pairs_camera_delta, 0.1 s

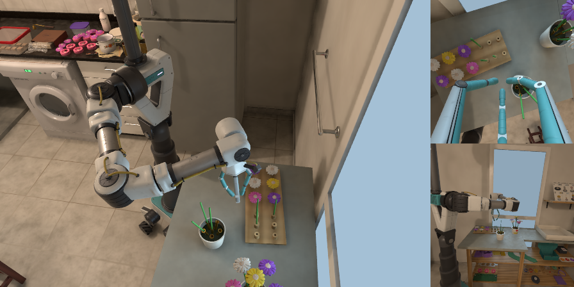R 79 188 1069, 12 75 65, -84 43 -34, 22, tips 0 -17 199, 15 9 200, -15 9 200. Base. Camera 1127, -5 -68 -73

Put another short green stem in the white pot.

position x=+51 y=+15 z=+10 rotation rx=+2.1 ry=-1.3 rz=+1.1 grip=-1 thumb thumb_x=+0 thumb_y=+1 thumb_z=+0 index index_x=+0 index_y=+0 index_z=+0 middle middle_x=+1 middle_y=-1 middle_z=+0 | base forward=+0 left=+0 turn_left=+0.0
